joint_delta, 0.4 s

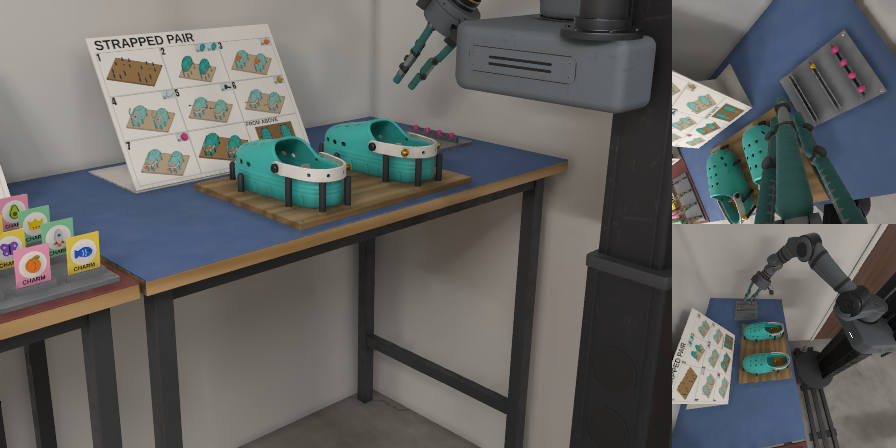R joints -11 63 64 71 -112 -51 95, 669 -283 163, 58 17 -80, 14 -98 -11, 29. Torso joints 870. Base. Camera -588 1031 449, 71 -63 -32, -66 -75 0

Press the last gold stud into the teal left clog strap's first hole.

R577386636282431560373500
